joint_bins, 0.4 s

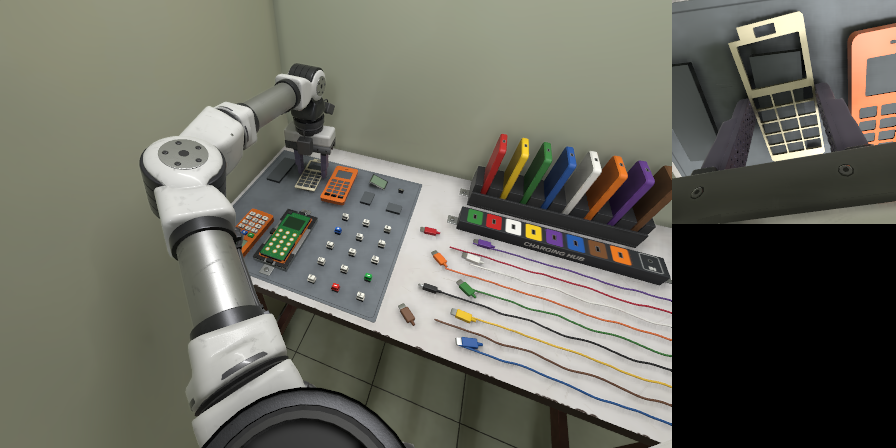R joints -20 101 102 61 75 85 -10, 884 -120 19, 0 0 -100, -51 -86 0, 52. Torso joints 525. Base. Camera 247 -20 513, 66 -17 -74, -25 -97 0

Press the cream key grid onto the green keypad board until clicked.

127 131 126 129 127 130 127 97 128 128 128 128
